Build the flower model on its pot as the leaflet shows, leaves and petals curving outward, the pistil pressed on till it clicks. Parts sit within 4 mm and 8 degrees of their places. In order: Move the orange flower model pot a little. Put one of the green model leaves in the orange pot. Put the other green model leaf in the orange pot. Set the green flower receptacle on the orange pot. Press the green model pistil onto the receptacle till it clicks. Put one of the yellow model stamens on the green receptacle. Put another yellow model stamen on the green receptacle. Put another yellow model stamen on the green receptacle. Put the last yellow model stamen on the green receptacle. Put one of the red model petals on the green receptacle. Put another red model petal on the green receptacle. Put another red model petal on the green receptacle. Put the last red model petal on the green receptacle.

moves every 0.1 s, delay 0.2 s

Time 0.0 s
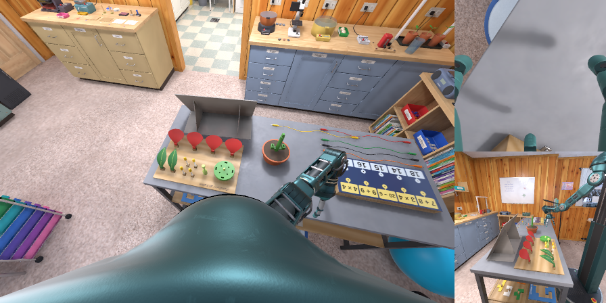C558 R598690306500600500503500600148t500416653i573542653m427542653e548623282

hold
R501499505499497499500
R504497512499493498500
R506496520498488497500
R506496525498484497500
R505494529498481497500
R503491530498481496500
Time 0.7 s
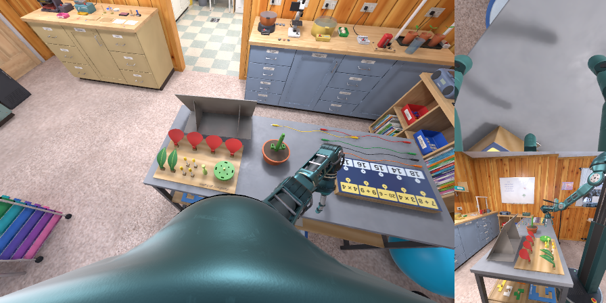C558 R599689312503600498491502600148t500416653i573542653m427542653e548621286

R501489530498481496500
R499487530498481497500
R497485530498481498500
R496483530499481498500
R495482529498481497500
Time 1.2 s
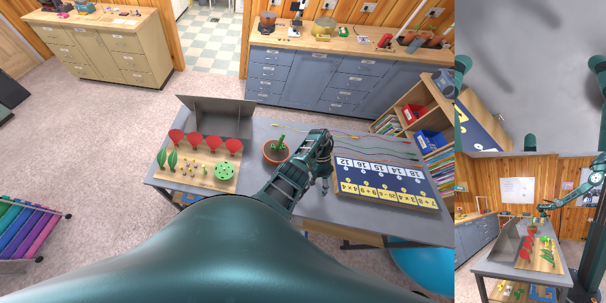C558 R600683328509599496458507590148t500416653i573542653m427542653e546614296

R493481529498481497500
R491479529498481497500
R490477528497481497500
R489476528497481497500
R488475528497481496500
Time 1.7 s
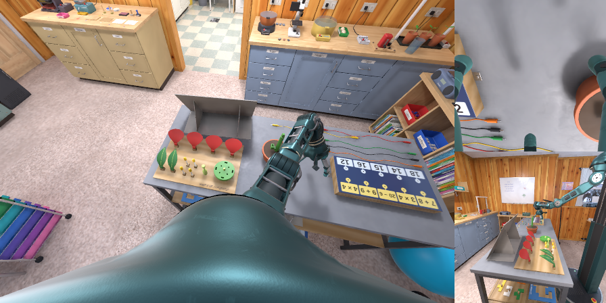C558 R596672344516599496428514568148t500416653i573542653m427542653e539612303

R487475527496481496500
R486474527495482496500
R485472528496482495500
R484471528496482494500
R484471527495482494500
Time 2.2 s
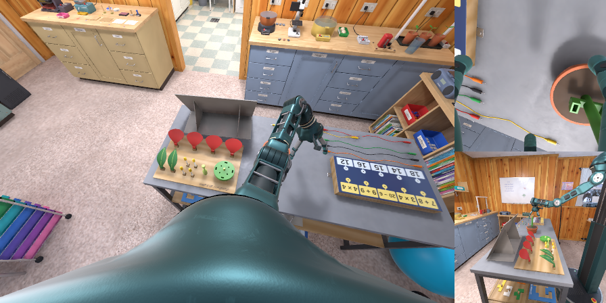C558 R590658359524597496411524538148t500416653i573542653m427542653e532610308

R484470527494482494500
R483470527494483494500
R483469527494483493500
R482469527494483492500
R482469526494484492500
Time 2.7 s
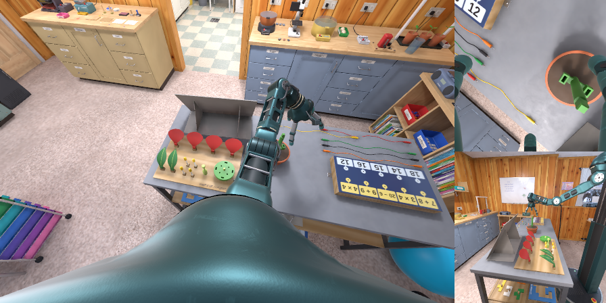C558 R581642373536593495407537506148t500416653i573542653m427542653e524606314

R482470526493484492500
R483469527493484492500
R483469527493484492500
R483469526494484492500
R483470526494483492500
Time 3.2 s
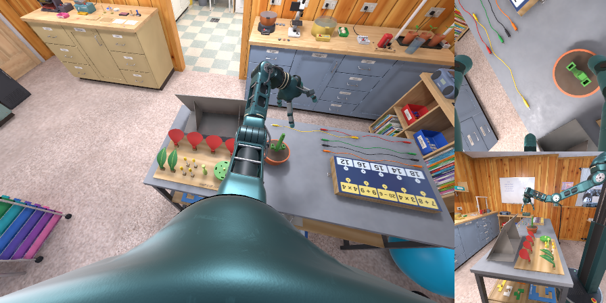C558 R574628385549587497415548477148t500416653i573542653m427542653e518600319

R483471526493483492500
R483471527494483492500
R484471527494484492500
R485472527495483493500
R486472527495482493500
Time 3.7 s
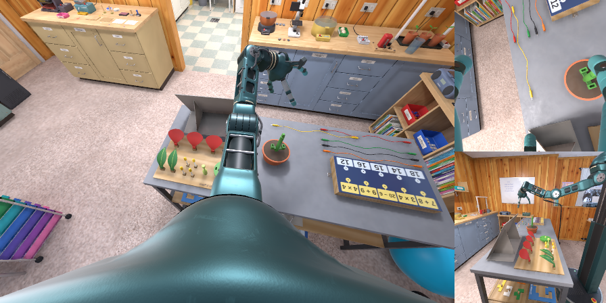C558 R565612399562579503434554448148t500416653i573542653m427542653e511592324

R487475528496482495500
R489476529497483496500
R494483521498488498500
R497492510499494499500
hold
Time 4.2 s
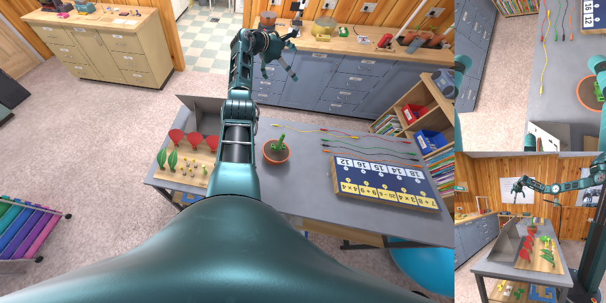C558 R558598415567573517460554426148t500416653i573542653m427542653e508581328

hold
hold
B500500502
B499500508
B498500518
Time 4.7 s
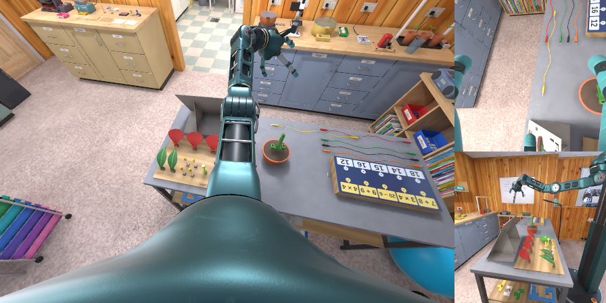C558 R558597415566573518461554426148t500416653i573542653m427542653e508581328

B497500527
R498499500 B496500536
B495500543
R498499500 B495500551
B494500558
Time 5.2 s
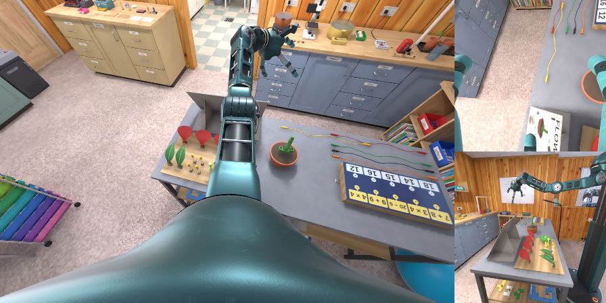C558 R558598415566573518461554426148t500416653i573542653m427542653e509581328

R499500500 B493500564
R499500500 B492500570
B492499575
B491499580
B491499582
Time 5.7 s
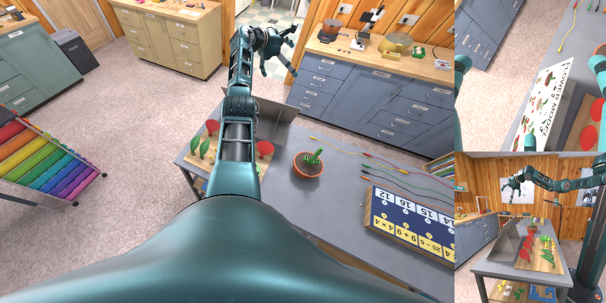C558 R558598415566573518461554426148t500416653i573542653m427542653e507580328

R499500500 B491499585
B491499585
B490499587
B490499586
B491499585
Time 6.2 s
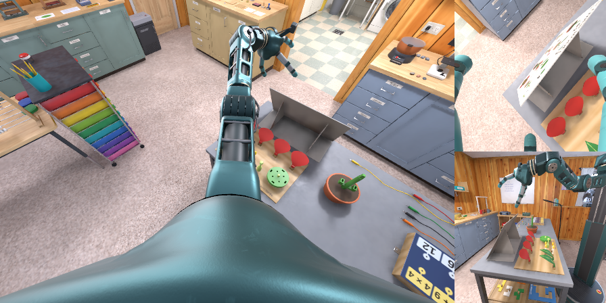C558 R557598416566573518461554426148t500416653i573542653m427542653e507580328

B491499582
B491499579
R501500500 B492499574
B493499570
B493499563
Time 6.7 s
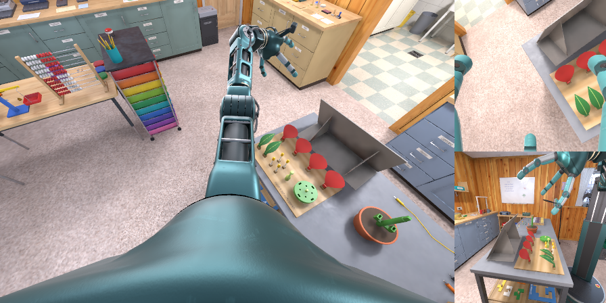C558 R557597416566573518461554426148t500416653i573542653m427542653e508580328

R501500500 B494500556
B495500550
R502500499 B495500543
B496500535
B497500526
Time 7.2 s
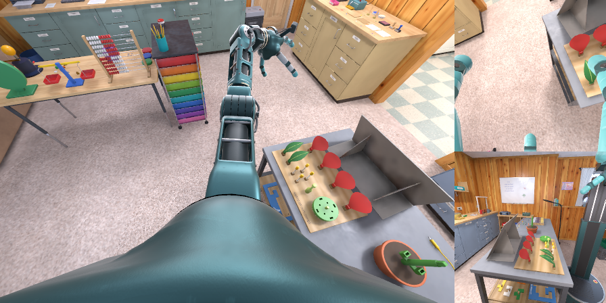C558 R558597416566573518461554426148t500416653i573542653m427542653e509580328

R502500500 B498500517
R503500500
B505500503
B517500504
B531500509
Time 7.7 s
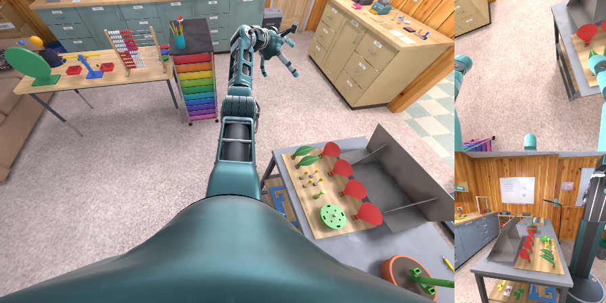C558 R558597415566573518461554426148t500416653i573542653m427542653e508580328

B543500513
B552501517
B560501519
B565501520
B566501519
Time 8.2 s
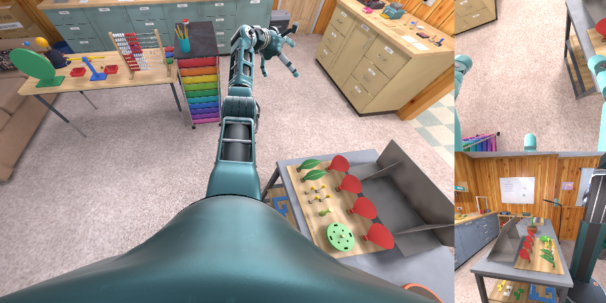C558 R558598415566573518461554426148t500416653i573542653m427542653e508581328

B562501519
B557501517
B548501514
B538500511
B524500506
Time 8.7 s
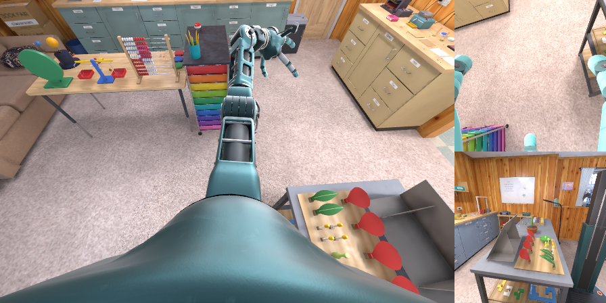C558 R558598415566573518461554425148t500416653i573542653m427542653e508580324

B510500502
B502500497
B500500488
B502500478
R501502502 B503500469
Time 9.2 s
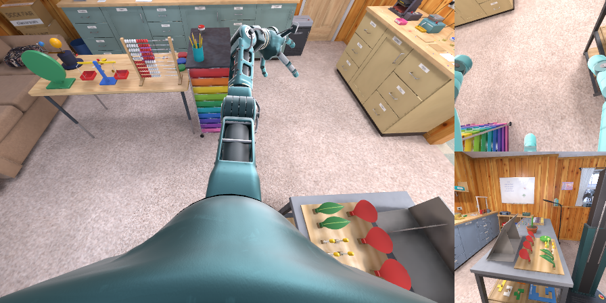C558 R558597415566573518461554426148t500416653i573542653m427542653e508580328

B504500462
R502502503 B505500455
R502499499 B506500447
R502498497 B507500440
B508500435
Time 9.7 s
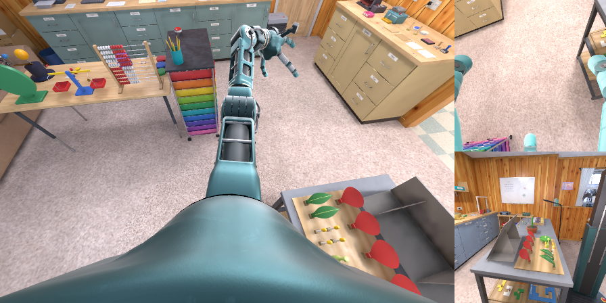C558 R559598415566573518461554426148t500416653i573542653m427542653e508580327

B508500430
B508500425
R501501501 B509499420
B510499417
B510499414
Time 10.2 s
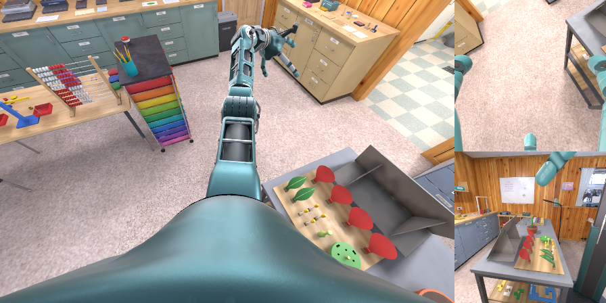C558 R559598415566573518461554426148t500416653i573542653m427542653e509581327

B510499414
B510499413
B510499413
B509499415
B509499418
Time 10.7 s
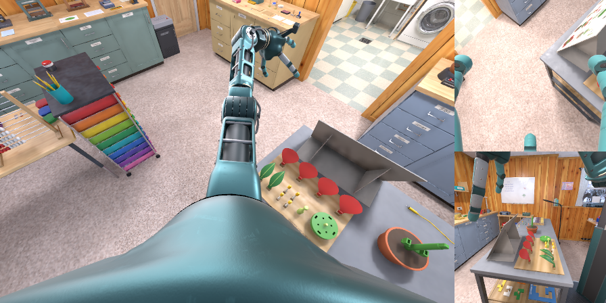C558 R559598415566573518461554426148t500416653i573542653m427542653e509581328

B509499420
B509499423
B508499428
B508499434
B507499440
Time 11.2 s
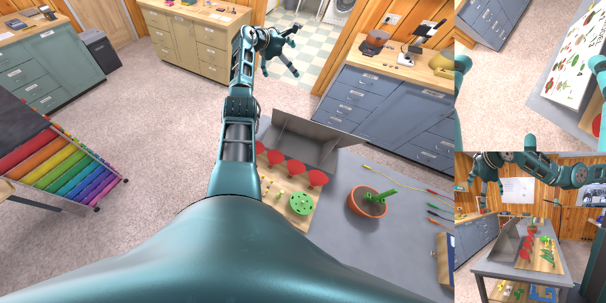C558 R559598415566573518461554426148t500416653i573542653m427542653e506581327

R498499499 B506499446
B505500453
B504500461
R499500500 B503500469
B503500476
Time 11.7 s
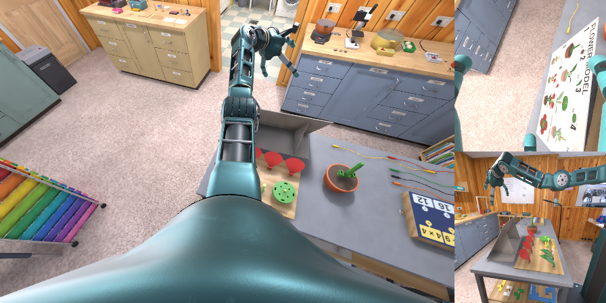C558 R559597415566573518461554426148t500416653i573542653m427542653e507581327

B502500485
R498499501
hold
R498499499
hold
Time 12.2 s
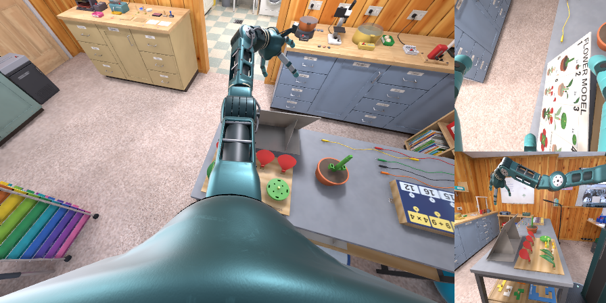C558 R558597415566573518461554426148t500416653i573542653m427542653e508580328

hold
hold
R506499495500501501500t500503500i498499500m502499500
R512498488501503503500t500508500i493496500m507496500
R520500480501505505500t500512500i490494500m510494500
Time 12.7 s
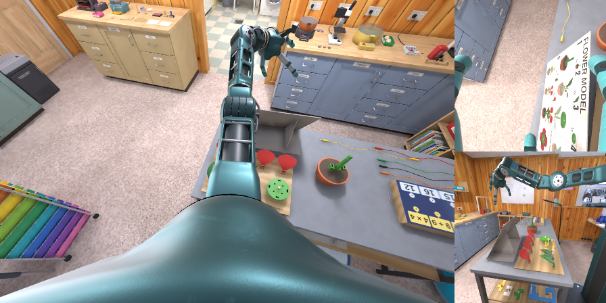C558 R559597415566573518460554426148t500417653i572542653m428542653e508581327

R525502475501506506500t500510500i491495500m510495500
R531505470501507508500t500508500i491495500m509495500
R535507466501508509500t500505500i491495500m509495500
R538510463501509509500t500505500i491495500m509495500
R539513462502509509500t500506500i491495500m509495500
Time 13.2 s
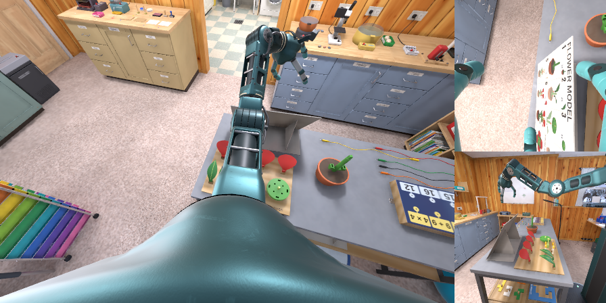C558 R572599401558580513446550432118t500432653i558533653m443533653e517590324

R539516461502509510500t500507500i491495500m510494500
R539517461501509510500t500508500i490494500m510494500
R539519461501510510500t500508500i490494500m510494500
R539521462501510509500t500508500i490494500m510494500
R538523463502509509500t500508500i490494500m510494500
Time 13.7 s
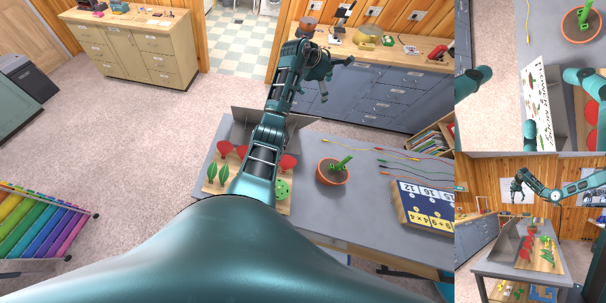C558 R592607381545589507428541444088t500443653i543525653m457525653e532599316

R537524463502509509500t500508500i489494500m511494500
R537525463501509509500t500511500i489494500m511494500
R536526464501508509500t500512500i489494500m510494500
R535529465502508509500t500512500i495497500m505497500
R535530465502508509500t500513499i496498499m504498499
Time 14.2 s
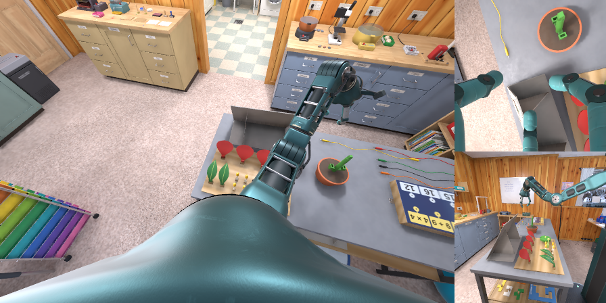C558 R610619363532595503415530456058t500456653i529517653m471517653e543603308

R534530466502508508500t500504499i494497498m506497498
R532530469501507508500t500511496i483490493m517490493
R529529472501507507500t500504500i500500501m500500501
R524525476501506505500i505503502m495503502
R518523481501504504500t500500502
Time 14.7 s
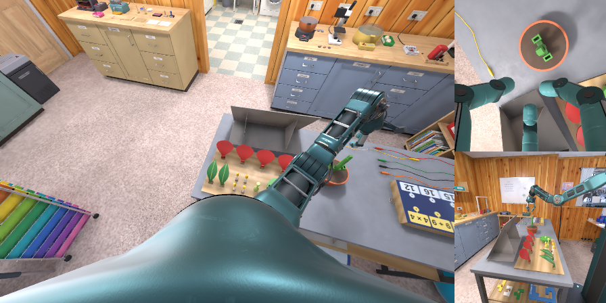C558 R628636345516599503406516471025t500473650i515509649m485509649e556603296

R513519487501503503500
R507511493
hold
hold
hold
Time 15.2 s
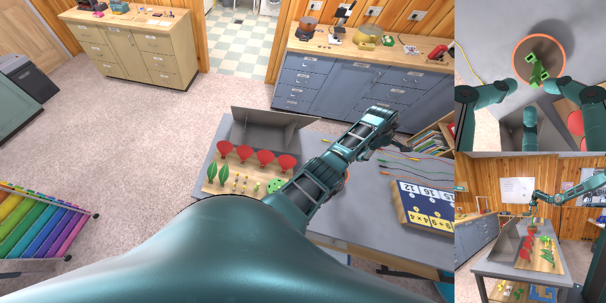C558 R634644339512599503404512475038t500473652i524514652m477514652e560603292

R498508500
R497516500
R497523499
R499525500
R500526500
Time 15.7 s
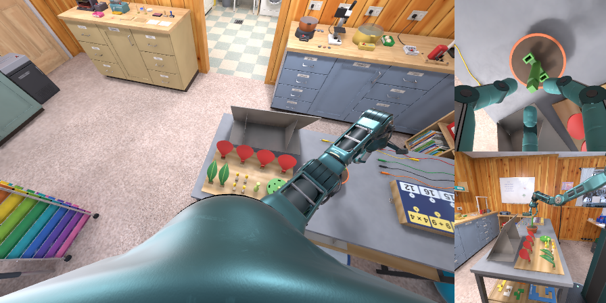C558 R633650339512599503404512475038t500473652i524514652m477514652e559605291

R500524500
R500520500
R500514500
R500507500
R500502500
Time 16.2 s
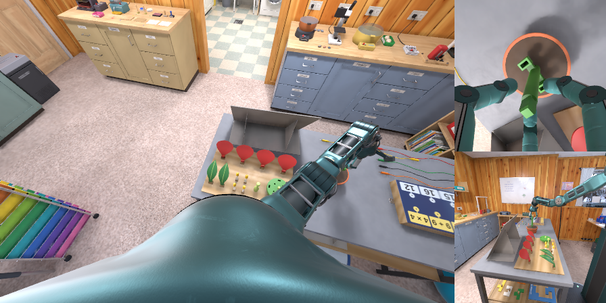C558 R633661339512599503404512475038t500473652i524514652m477514652e558606291

hold
Rt500503500i498499500m502499500
Rt500505500i496498500m504498500
Rt500505500i496497500m504498500
Rt500505500i496497500m504497500
Rt500505500i496497500m504497500
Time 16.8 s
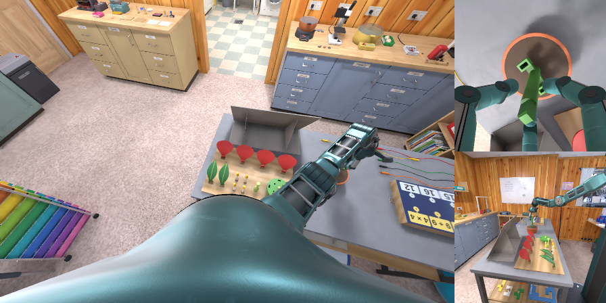C558 R633662339512599503404512475034t500476652i522513653m478513652e558606291

Rt500505500i496497500m504497500
Rt500505500i495497500m504497500
Rt500505500i495497500m505497500
Rt500500499i495497500m505497500
R499500500t500499500i500500499m502499500
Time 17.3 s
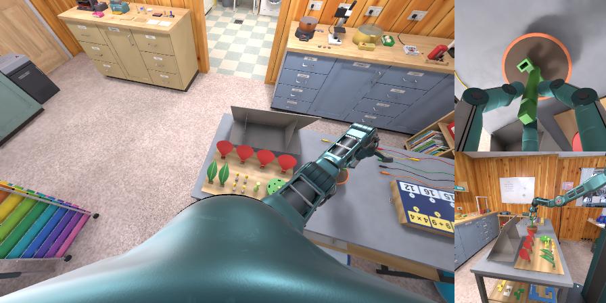C558 R633662339512599503404512475019t500483653i516509653m484509653e558606291

Rt500513494i485491491m514492492
Rt500524487i472484480m526485480
Rt500525485i471483478m528484478
R500497500t500522488i474485482m525486482
R500493500
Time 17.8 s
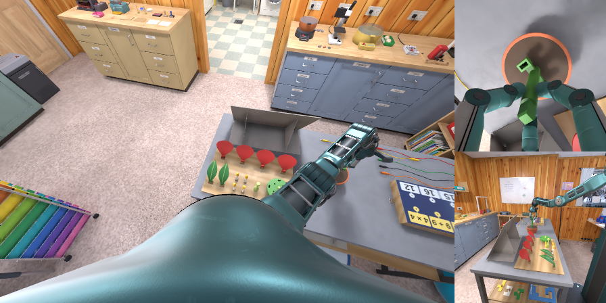C558 R633662339512599503404512475013t500485652i514508652m488507652e558606291

R500489500t500523487i473484480m526485481
R500484500t500526484i469482476m529483477
R500479500t500528482i467480472m532481473
R499474500t500529481i465480470m534481470
R498471499
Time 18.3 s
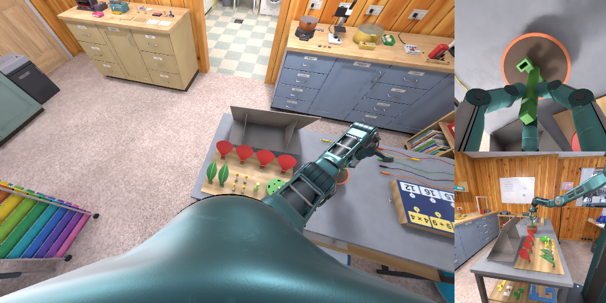C558 R632661338511599502404511475013t500486652i514508652m488507652e557606290

R498475499
R499483499
hold
hold
hold
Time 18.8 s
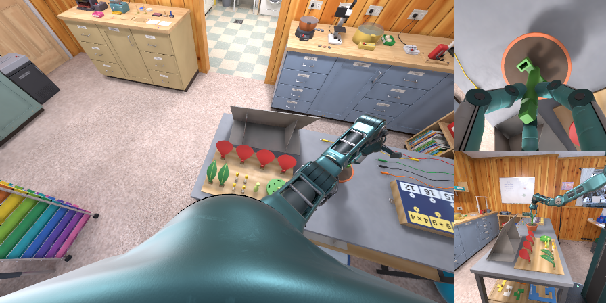C558 R633653338512599503404512475013t500486652i513508652m488507652e558606290

hold
hold
R497490497
hold
hold
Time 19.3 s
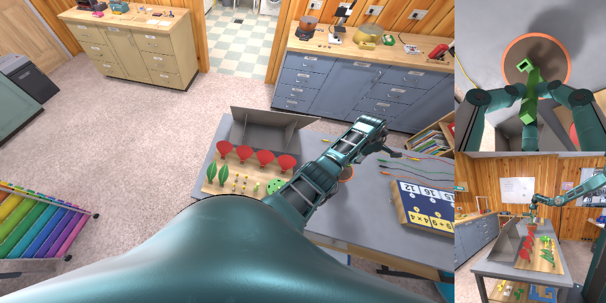C558 R633653338511599503404512475013t500486652i513508652m488507652e558606290

hold
R497491493500503499500
R495490486500506500500
R494492477500509500500
R493495470500512500500
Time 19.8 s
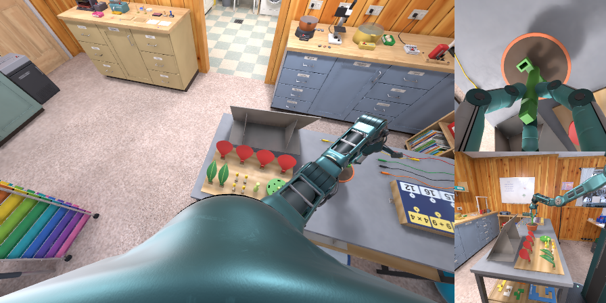C558 R632652337512599503404512477013t500486652i513508652m488507652e557607290

R492497463500515500500
R492497459500517500500
R492497459500517500500
R492497460500517500500
R492498464499515500500
